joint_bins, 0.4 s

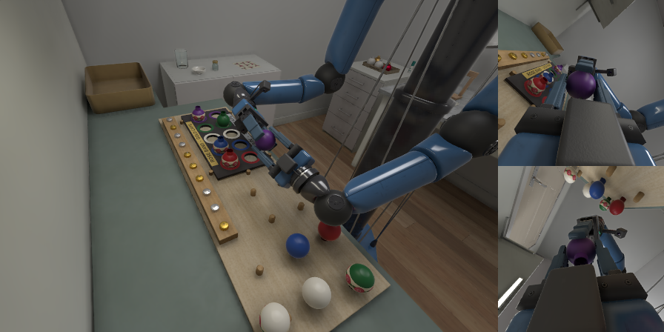R joints 29 1 88 84 -99 43, 473 -180 184, 33 94 -10, -69 17 -71, 53. L joints -23 19 52 105 -76 -66, 474 -175 183, -7 -98 17, -68 17 71, 52. Torso joints 808. Base. Camera 836 130 511, -53 -53 -66, -74 67 7

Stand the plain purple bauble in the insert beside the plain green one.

128 128 128 128 128 128 126 128 128 128 128 128 128 208 128 128 128 128
